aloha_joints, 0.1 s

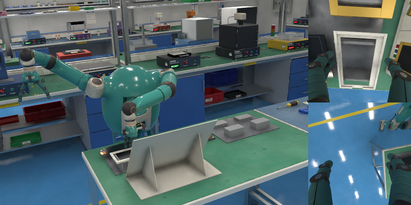R joints 89 146 -56 98 -57 106 77, 222 -575 323, 1 0 -100, 0 100 0, 126, tips 0 -75 146, 12 74 147, -12 74 147. L joints 120 13 -82 51 -81 86 73, 546 -115 69, -2 0 -100, 99 17 -2, 123, tips 0 70 146, 12 -69 146, -12 -70 146. Torso joints 404. Base. Camera 1967 -358 824, -91 24 -33, 27 96 -5
[2.090, 0.228, -1.434, 0.892, -1.420, 1.506, 1.267, 0.97, 0.000, 0.070, 0.146, 0.012, -0.069, 0.146, -0.012, -0.070, 0.146, 1.554, 2.550, -0.976, 1.716, -0.992, 1.843, 1.337, 1.00, 0.000, -0.075, 0.146, 0.012, 0.074, 0.147, -0.012, 0.074, 0.147, 0.404, 0.000, 0.000, 0.000]

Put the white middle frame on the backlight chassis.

[2.082, 0.227, -1.438, 0.895, -1.425, 1.497, 1.268, 0.98, 0.000, 0.070, 0.145, 0.012, -0.069, 0.147, -0.012, -0.070, 0.146, 1.554, 2.551, -0.976, 1.716, -0.992, 1.843, 1.337, 1.00, 0.000, -0.075, 0.146, 0.012, 0.074, 0.147, -0.012, 0.074, 0.147, 0.404, 0.000, 0.000, 0.000]
